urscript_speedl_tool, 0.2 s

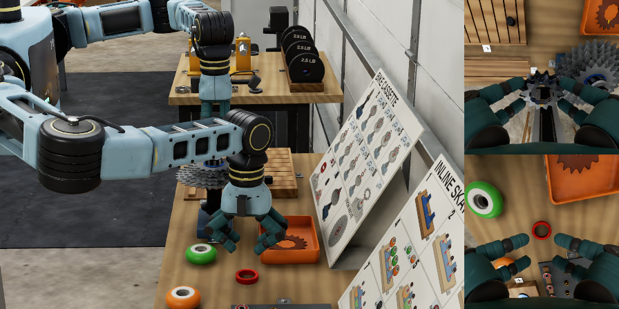R 15 628 1197, -1 100 0, 98 1 -19, 30, tips 19 -23 109, 19 23 109, -19 23 109, -19 -23 109. L -41 518 1503, 0 100 0, -1 0 -100, 45, tips 19 31 115, 19 -30 115, -19 -31 115, -19 32 115. Base. Camera 682, -1 35 94, 100 2 0

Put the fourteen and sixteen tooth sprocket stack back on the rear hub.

speedl(in_tool([-0.003, 0.000, 0.005, 0.00, 0.00, 0.00]), a=5) # right
rq_move(187) # right
set_thumb([0.000, 0.000, 0.000]) # right
set_index([0.000, 0.000, 0.000]) # right
set_middle([0.000, 0.000, 0.000]) # right
set_ring([0.000, 0.000, 0.000]) # right
speedl(in_tool([-0.006, 0.184, -0.037, 0.00, 0.00, 0.00]), a=5) # left
rq_move(187) # left
set_thumb([0.000, 0.000, 0.000]) # left
set_index([0.000, 0.000, 0.000]) # left
set_middle([0.000, 0.000, 0.000]) # left
set_ring([0.000, 0.000, 0.000]) # left
set_base([0.000, 0.000, 0.00])
